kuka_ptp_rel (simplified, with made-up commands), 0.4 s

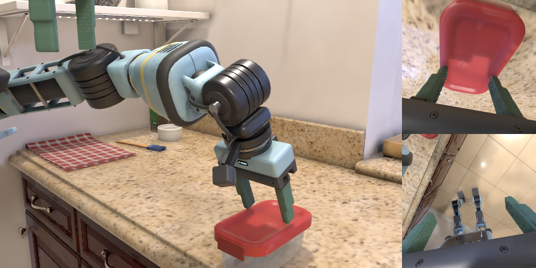R joints 161 24 -91 84 -50 109 -113, 424 -106 349, 0 0 -100, 0 -100 0, 110. L joints 132 -11 -113 37 -85 87 93, 674 25 90, 27 29 -92, -74 68 0, 66. Torso joints 397. Camera 591 -547 347, -4 97 -23, 100 4 0

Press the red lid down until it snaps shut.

R: PTP_REL {A1 -0.10, A2 -0.08, A3 -0.05, A4 -0.22, A5 -0.09, A6 0.03, A7 -0.16}
L: PTP_REL {A1 -1.28, A2 -0.14, A3 -0.45, A4 -0.10, A5 -0.49, A6 -1.01, A7 0.42}
